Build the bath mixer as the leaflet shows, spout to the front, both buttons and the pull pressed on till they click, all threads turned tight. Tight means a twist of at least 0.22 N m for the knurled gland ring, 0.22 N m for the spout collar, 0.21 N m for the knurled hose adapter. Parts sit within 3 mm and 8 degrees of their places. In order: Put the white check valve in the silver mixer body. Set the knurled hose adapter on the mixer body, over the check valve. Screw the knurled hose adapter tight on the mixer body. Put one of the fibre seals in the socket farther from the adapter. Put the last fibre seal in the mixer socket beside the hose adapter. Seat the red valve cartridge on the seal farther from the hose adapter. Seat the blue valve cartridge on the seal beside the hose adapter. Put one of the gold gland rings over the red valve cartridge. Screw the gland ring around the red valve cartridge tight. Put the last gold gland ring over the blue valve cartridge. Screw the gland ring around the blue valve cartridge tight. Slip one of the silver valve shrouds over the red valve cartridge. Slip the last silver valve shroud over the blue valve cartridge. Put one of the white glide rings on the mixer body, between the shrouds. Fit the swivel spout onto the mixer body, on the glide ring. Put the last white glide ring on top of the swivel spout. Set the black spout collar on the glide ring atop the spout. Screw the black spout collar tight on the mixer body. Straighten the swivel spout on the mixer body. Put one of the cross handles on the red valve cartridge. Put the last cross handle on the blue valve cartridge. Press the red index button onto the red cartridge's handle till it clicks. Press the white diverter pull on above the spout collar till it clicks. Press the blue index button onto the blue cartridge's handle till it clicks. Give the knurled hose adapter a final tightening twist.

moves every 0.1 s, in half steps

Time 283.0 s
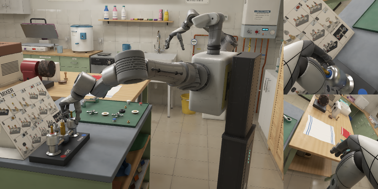C517 R558561730500600499414500551104t509490633i525612635m507613635r489613631e652554736 L422628553500600500586500449051t513483634i525416635m507416635r489453560e497547475

hold
Lr500501506
Lr500501506
hold
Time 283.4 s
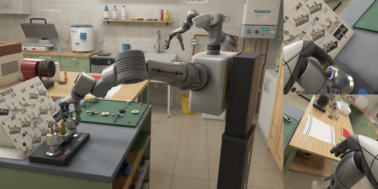C517 R558561730500600499414500551104t509490633i525612635m507613635r489613631e652554736 L422628553500600500586500449059t512487634i525412635m507412635r489455568e497547475

Lr500501503
Lr500501502
Lt500499500
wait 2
L503472499
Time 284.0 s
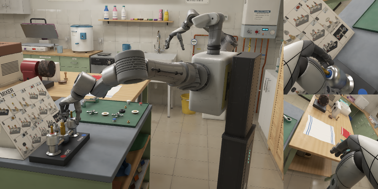C517 R558561730500600499414500551104t509490633i525612635m507613635r489613631e652554736 L422628553500600500586500449058t513486634i525412635m507412635r489457571e497547475

L504446505
L510438527500502500500
L518448551500506500500t500498500i501502500m500502500
L524476576500508500500i501500500m500501500e465502528
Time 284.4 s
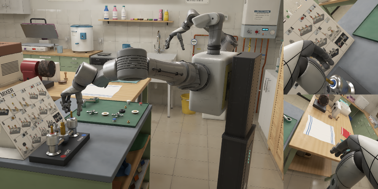C517 R558561730500600499414500551104t509490633i525612635m507613635r489613631e652554736 L424617559500600500585500448058t513486634i525412635m507412635r489457571e497545475

L529506592500510500500t500493500i500503500m500503499r500500499e451508538
L530522598500512500500t500499500i500501500m500501500r500499500e443520545
L533524597500512500500t500496500i500503500m500502500r500500499e441524551
L533526597502512501500t500501500r500500501e442528554
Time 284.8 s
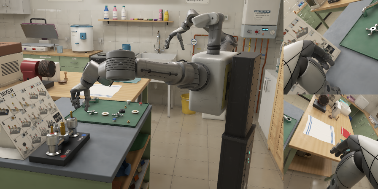C517 R558561730500600499414500551104t509490633i525612635m507613635r489613631e652554736 L430620579500600500581500441052t513482634i526414635m507414635r489456571e486549484

L531524596502512501500i500501500
L533526597502512501500
L531524596500510500500
L531526596500510500500
